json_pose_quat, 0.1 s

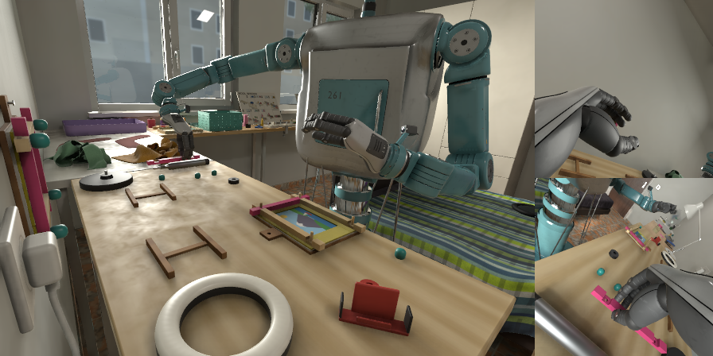R 365 -460 61, 0 1 -100, 21 98 1, 10, tips 15 34 124, 23 60 125, 6 59 125. L 439 51 206, 0 -100 0, -86 0 -51, 28, tips 15 -26 124, 24 -68 125, 6 -68 125. Base. Camera 927 299 275, -77 -56 -30, -60 80 4
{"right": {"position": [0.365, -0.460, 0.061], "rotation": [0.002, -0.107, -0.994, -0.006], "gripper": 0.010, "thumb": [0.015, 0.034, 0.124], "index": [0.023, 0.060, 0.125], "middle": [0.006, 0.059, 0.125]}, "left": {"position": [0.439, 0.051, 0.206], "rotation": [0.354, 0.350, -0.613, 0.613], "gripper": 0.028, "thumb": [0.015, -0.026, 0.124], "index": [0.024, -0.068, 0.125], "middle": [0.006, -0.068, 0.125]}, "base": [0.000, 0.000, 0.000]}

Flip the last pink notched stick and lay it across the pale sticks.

{"right": {"position": [0.368, -0.429, 0.082], "rotation": [0.028, -0.124, -0.991, -0.051], "gripper": 0.000, "thumb": [0.016, 0.041, 0.122], "index": [0.023, 0.056, 0.124], "middle": [0.006, 0.056, 0.124]}, "left": {"thumb": [0.015, -0.025, 0.124]}}
